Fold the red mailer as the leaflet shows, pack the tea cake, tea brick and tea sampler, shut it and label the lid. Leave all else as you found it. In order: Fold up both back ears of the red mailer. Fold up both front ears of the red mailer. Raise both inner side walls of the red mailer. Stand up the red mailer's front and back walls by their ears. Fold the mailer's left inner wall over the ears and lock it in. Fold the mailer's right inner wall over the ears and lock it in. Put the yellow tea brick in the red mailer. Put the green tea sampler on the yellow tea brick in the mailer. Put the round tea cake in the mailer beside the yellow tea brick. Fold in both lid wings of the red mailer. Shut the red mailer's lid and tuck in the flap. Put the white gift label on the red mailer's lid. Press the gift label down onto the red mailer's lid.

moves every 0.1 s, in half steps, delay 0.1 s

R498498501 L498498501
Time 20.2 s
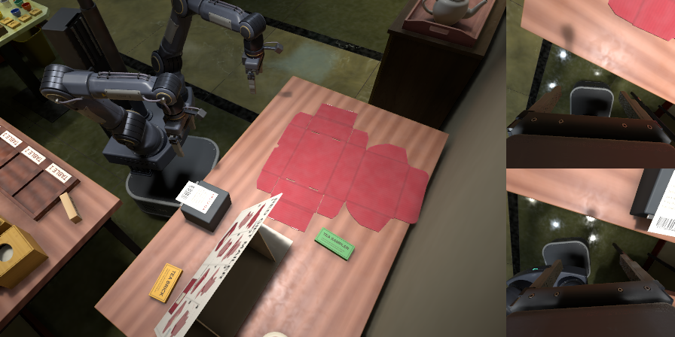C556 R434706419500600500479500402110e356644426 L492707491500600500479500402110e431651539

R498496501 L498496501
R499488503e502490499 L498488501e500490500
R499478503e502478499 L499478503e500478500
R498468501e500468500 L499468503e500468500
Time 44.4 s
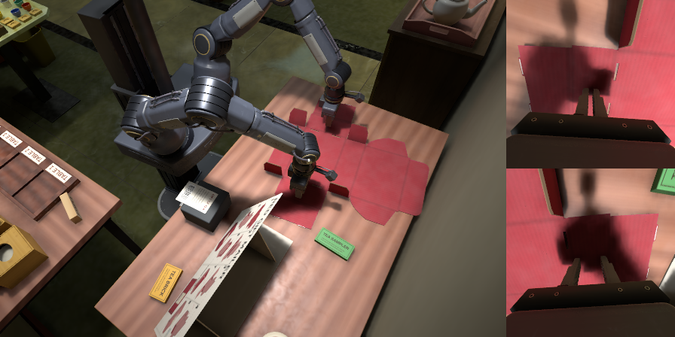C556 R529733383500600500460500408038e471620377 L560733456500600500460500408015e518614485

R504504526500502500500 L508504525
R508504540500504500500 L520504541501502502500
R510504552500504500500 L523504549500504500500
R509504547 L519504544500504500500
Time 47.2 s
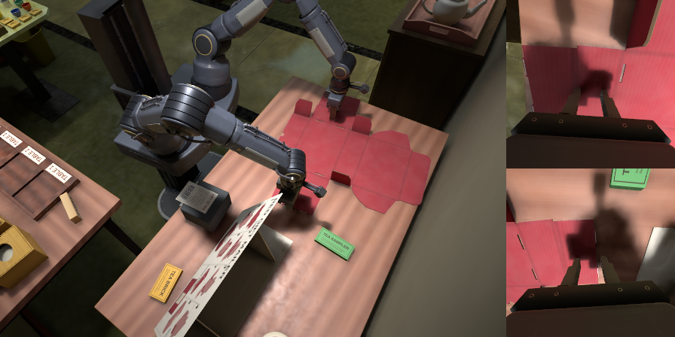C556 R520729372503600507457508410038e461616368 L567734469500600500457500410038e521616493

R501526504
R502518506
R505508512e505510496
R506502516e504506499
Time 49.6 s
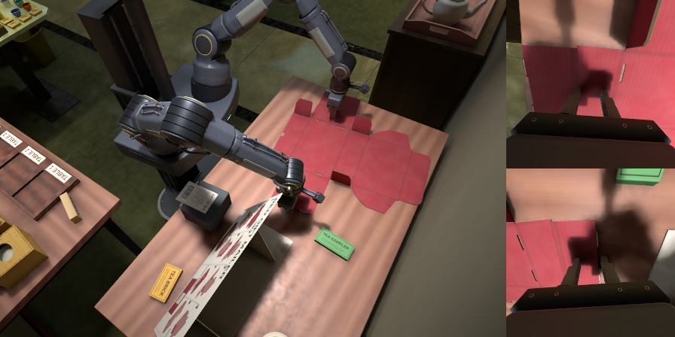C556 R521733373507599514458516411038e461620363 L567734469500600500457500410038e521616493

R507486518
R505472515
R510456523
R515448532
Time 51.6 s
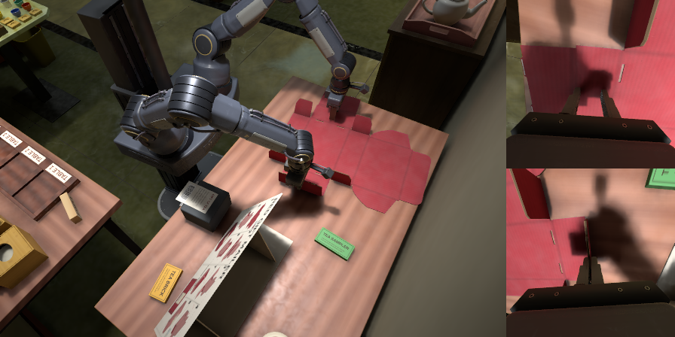C556 R527724385505599510458511410002e464615373 L567734469500600500457500410038e521616493

L517446538489500502500
R496498498 L531446563486500502500
L537472579484500503500
L538506584485500505500
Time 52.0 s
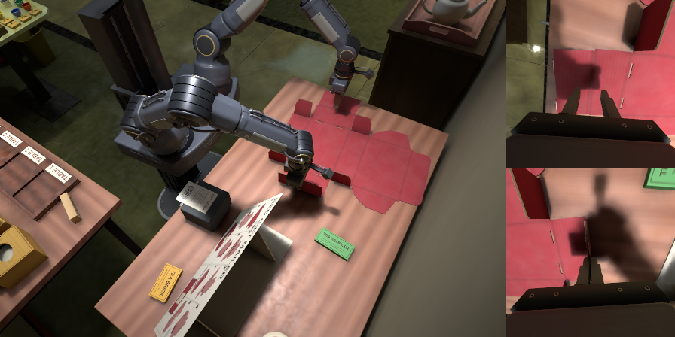C556 R527724384505599510457511410002e464615373 L572726479498600492457492410038e519613503

L534524573487500503500
L517534538
L499534508497500500500
L490522485
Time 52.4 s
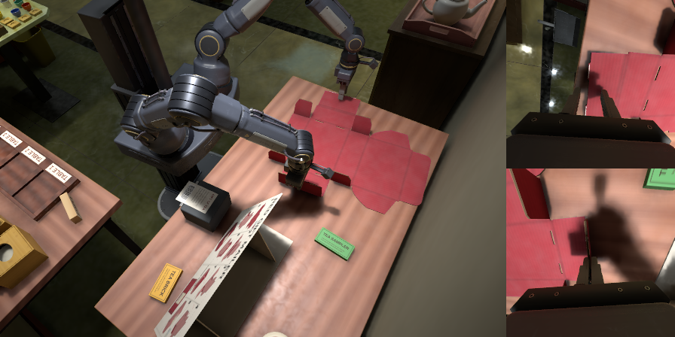C556 R527724384505599509458510410002e464615373 L577730491496599485457484411038e523619514

L486504478
L487472472
L485448471
L480448462
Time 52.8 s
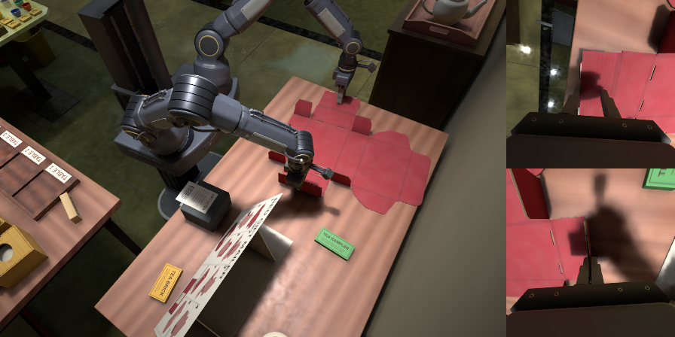C556 R527724384505599509457510410002e464615373 L576731487497599484457484411039e523619513

L477460454
L476482457500500500500
L483498467503500500481
L490506485507500502500
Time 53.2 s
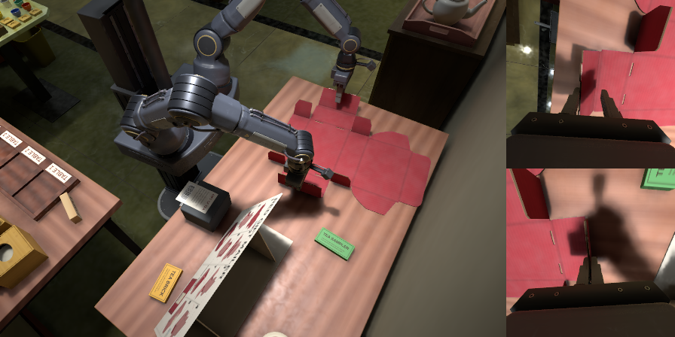C556 R526724384504600509457510410002e464615373 L572723479497599485458486411038e518613509

L497506497510500502500
L500504503507500502500
hold
hold
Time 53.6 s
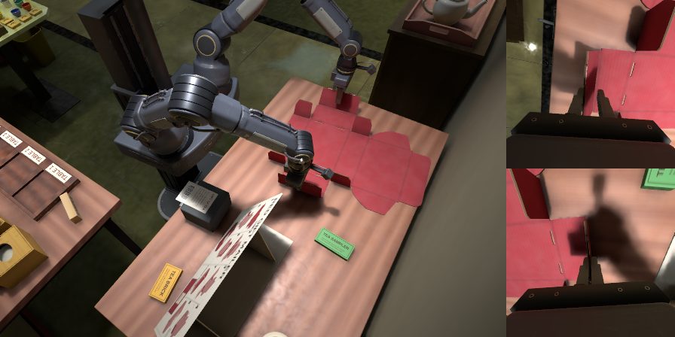C556 R526724384504600509457510410002e464615373 L572724479496599491458490410020e519613506

L497500497500500500480
hold
hold
hold
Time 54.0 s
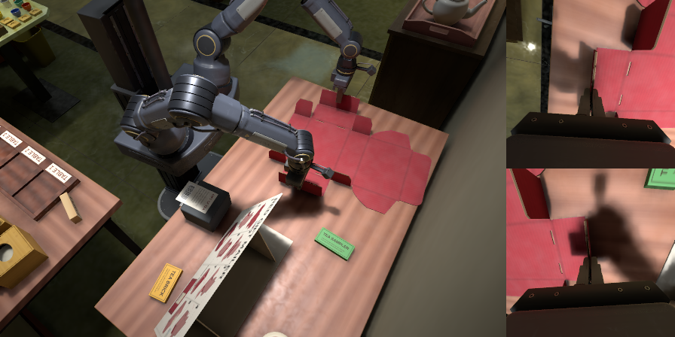C556 R527724385505599510457511410002e464615373 L571724478495599490457489410002e519613505

hold
L500498506502500499500
hold
hold
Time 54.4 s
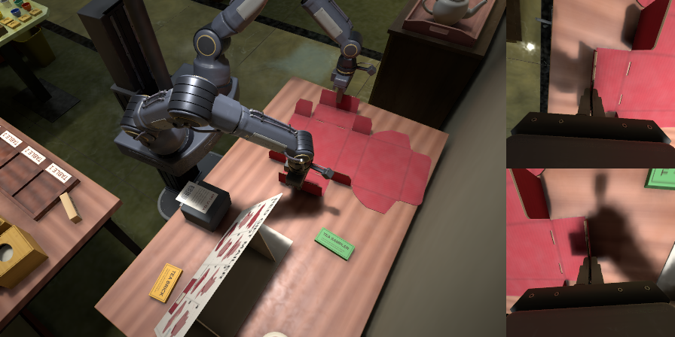C556 R527724385505599510457511410002e464615373 L571724478495599489457488410002e519613506

hold
R499478498 L500478500
R502454506 L496454493
R511428525494500502500 L488428474506500498500
R522418550493500504500 L475416450507500496500
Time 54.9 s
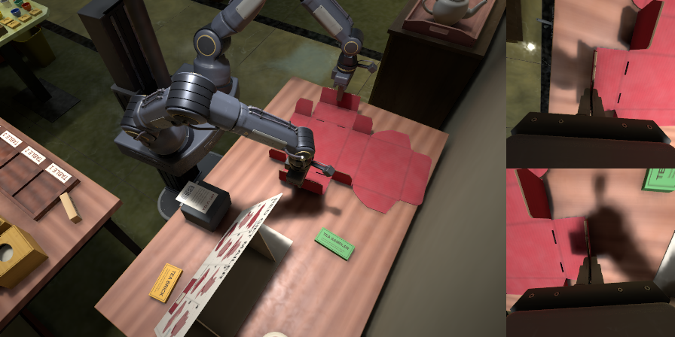C556 R527719385505599509457511410002e462613374 L571719477496599490457489410002e517611506

R534426576493500504500 L462428425509500495500
R540450590491500505500 L456450412512500495500
R542480595487500506500e550518568 L455478404513500494500
R540500587487500506500 L457500413513500494500
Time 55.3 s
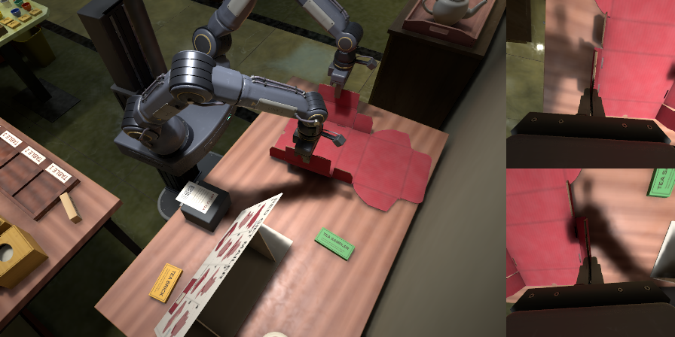C556 R534705399501600502457502410002e465609386 L565705464499600498457498410002e509603498

R525508560 L470508441
R508504522503500497500 L486504478496500501500
R482494470518500490500 L512494529481500508500
R464488431531500484500 L530488569468500515500
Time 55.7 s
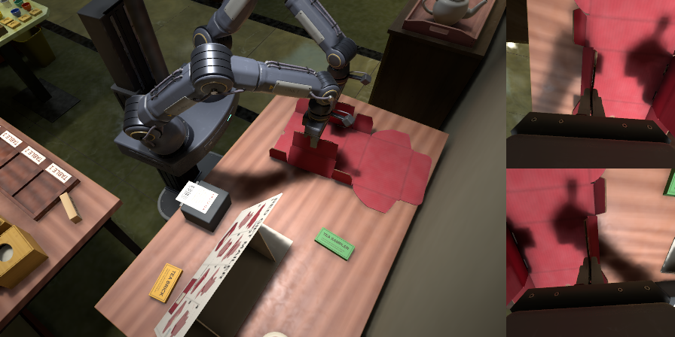C556 R540706411498600496457495410002e472612395 L559706452502600504457505410002e507602489

R455500407541500480500 L540500592460500518500
R454518410541500480520 L540518592459500520520
R472516443526500488500 L525516557474500512500
L508506522
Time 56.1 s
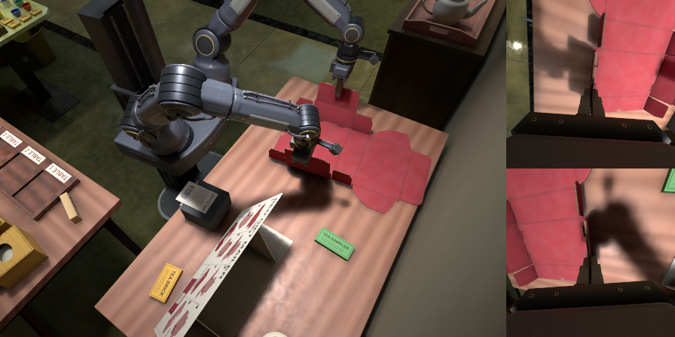C556 R532706396509598519458521412002e458610372 L566705466491598481458479412002e513607509

R497498500
hold
hold
R499494498500502500514 L498494501500500500514
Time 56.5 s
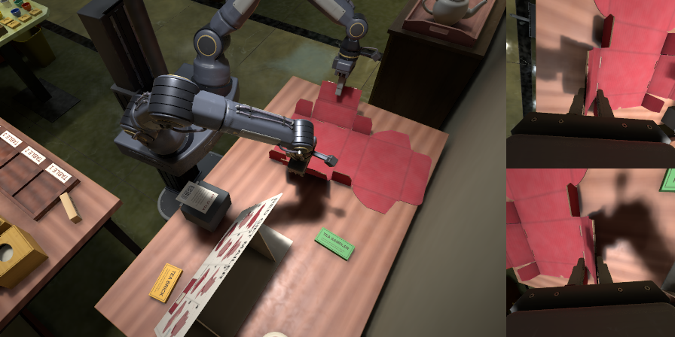C556 R530707391513596527459529414022e456610368 L568707471487596474458471414022e514608511

R498462489 L499464511
R505432478 L495436522
R535444470497500500500 L465444527499498493500
R571474466494500500500 L434470530500496487500
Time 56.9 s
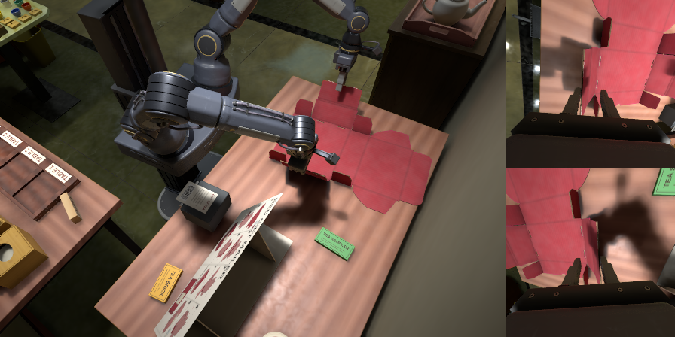C556 R531700389513596526458529414036e453608369 L568700473488596473459471414036e511605513

R588496467490500498500 L418490531500496479500
R589502471487502498500 L416498528499494472500
R582522491485502497500 L415512512498494470500
R570546511485502497500 L427528494498494470500
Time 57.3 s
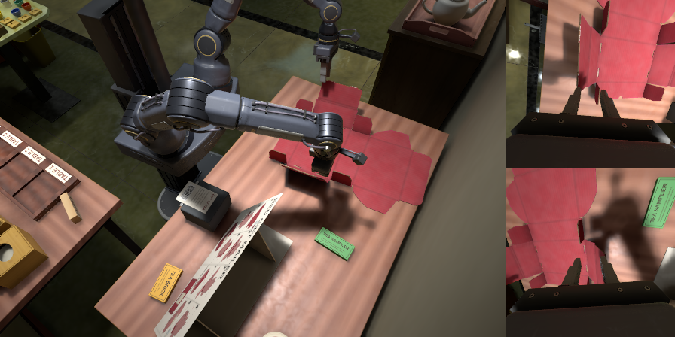C556 R548697382513597521458524412036e465616372 L553697480503596473458477413036e492594521

R559564529486502496500 L447546472501494470500
R548568535486502496500 L462554456499494472500
R527542525 L480534464497496481500
R506514510 L490510485
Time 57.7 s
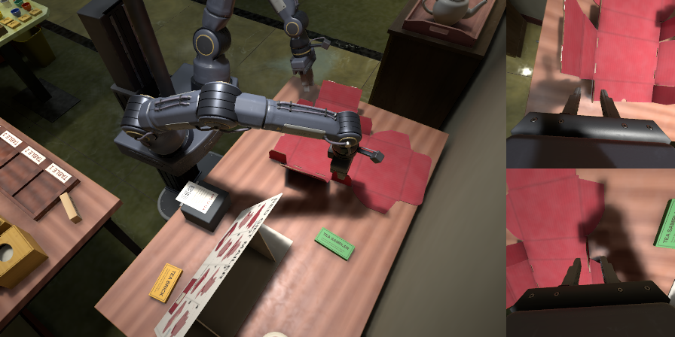C556 R561709386515598510457516411036e477627380 L541706475525593473457486411036e485591520

hold
hold
R508526503496500501500 L492524494504500499500
R516552507493500504494 L484552487507500496494
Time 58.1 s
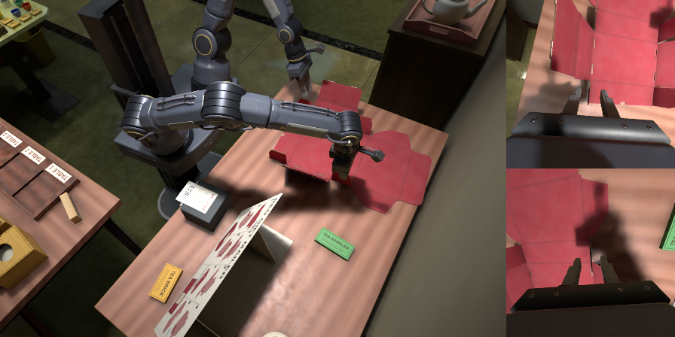C556 R562711388516598509457515411036e479627382 L540707473529592472458486410036e486590518

R518566506493500504500 L482566489507502496500
R514562501491500502500 L483562496507500496500
R507538502 L489538502506500498494
R500512500498500501494
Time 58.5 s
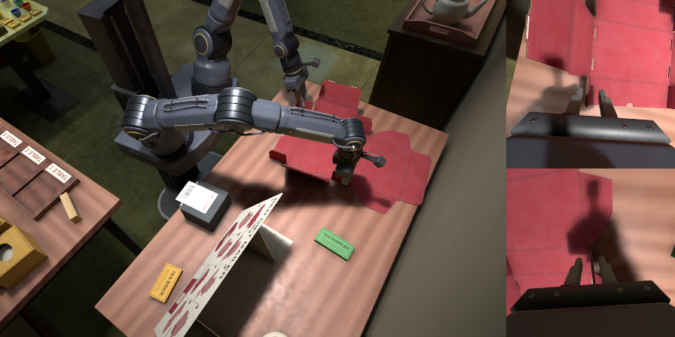C556 R566723389513599504457509410030e485637386 L537720471531592477457492410030e495593503

R497498500500500500500
R497498500500500500494 L497498500500500500494
hold
R497498500500500500494 L499498498500500500494
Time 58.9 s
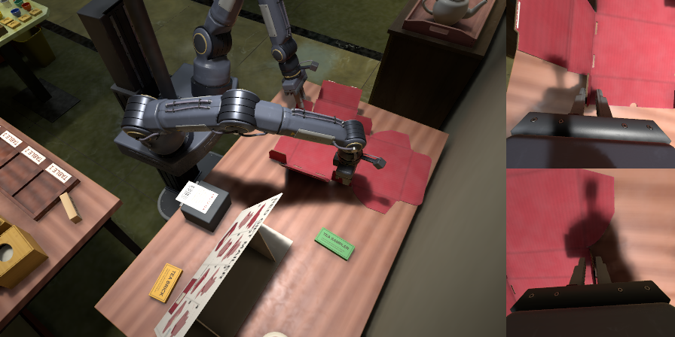C556 R566725389513599503457508410018e486638386 L536721472531592478457493410018e496593500

hold
R498498501499500498496 L498498501500500500496
hold
R497498500500500500497 L497500500502500499497
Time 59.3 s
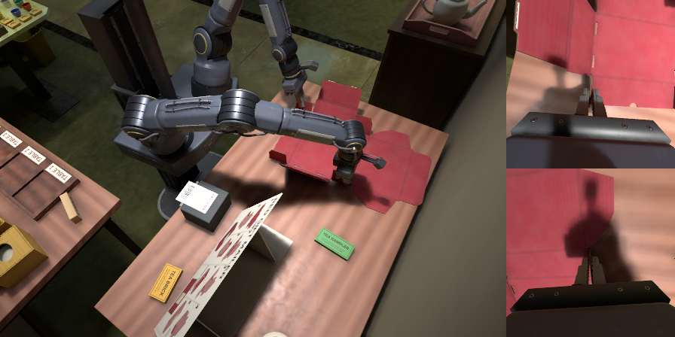C556 R566725389513599502457508410006e486638387 L536721471531593478457493410006e496593500

hold
hold
hold
R496498498506500495497 L500500503494498508500
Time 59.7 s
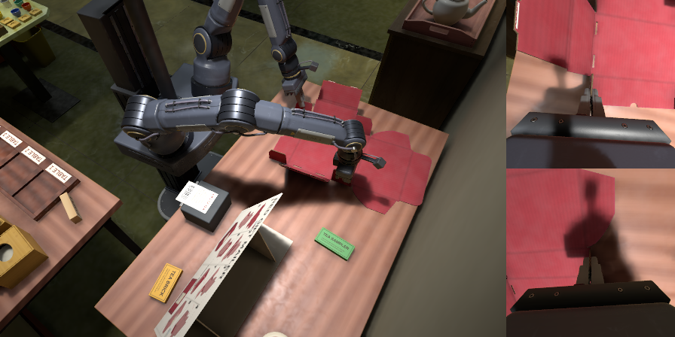C556 R566725389513599503457508410002e486638387 L536721471531592478457493410002e495593499

R495496497508500491500 L504498505490498513500
R497496503493500495500 L504496499505500512500
R499494508479500500504 L502496490524502506500e492492441
R499494508471500504500 L500494484533502501500e483490409
